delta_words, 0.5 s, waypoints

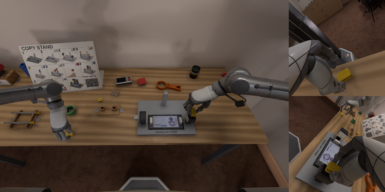R 241 545 337, 0 100 0, -100 0 1, 18, tips 16 34 134, 25 69 135, 7 69 135, -11 46 60. L -392 628 266, 1 100 -1, -31 1 95, 43, tips 14 -21 134, 26 -81 135, 7 -80 135, -11 -43 71. Base. Head 0 52. Camera 675, 0 79 62, 100 0 0

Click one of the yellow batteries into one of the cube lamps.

R down 5 near 2 ccw 1 close 15t500527490i498485495m499487494r500500500 L right 0 open 1t500500500i499499500m500501500r500500500 B500500500
